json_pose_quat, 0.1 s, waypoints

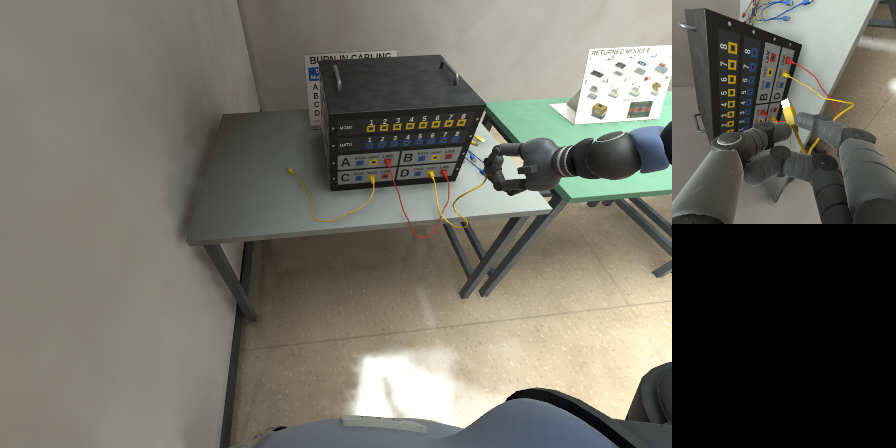R 654 -477 1092, 72 21 -67, -64 -19 -75, 0, tips 0 -2 171, 15 22 176, -15 -24 120. Base. Head -7 49. Camera 128 -19 1563, 65 -8 -76, -13 -99 -1
{"arm": {"position": [0.654, -0.477, 1.092], "rotation": [0.327, -0.730, 0.548, -0.245], "gripper": 0.000, "thumb": [0.000, -0.002, 0.171], "index": [0.015, 0.022, 0.176], "middle": [-0.015, -0.024, 0.120]}, "base": [0.000, 0.000, 0.000], "head": [-0.126, 0.862]}

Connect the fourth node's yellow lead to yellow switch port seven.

{"arm": {"position": [0.735, -0.477, 1.102], "rotation": [0.247, -0.833, 0.399, -0.293], "thumb": [0.000, 0.015, 0.159], "index": [0.015, 0.000, 0.167], "middle": [-0.015, -0.025, 0.119]}, "base": [0.000, 0.000, 0.001]}
